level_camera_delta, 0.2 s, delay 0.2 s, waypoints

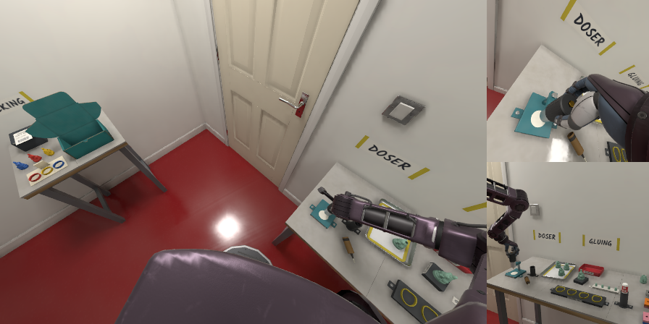R 375 646 207, 0 100 0, 88 0 47, 32, tips 13 16 105, 20 62 106, 5 61 105, -9 36 47, -18 35 43. Base. Camera 785, 0 84 55, 100 0 0

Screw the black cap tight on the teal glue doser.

R499501500499601500486t502521495i499489498m501490497r500500500l500500500 B500500500
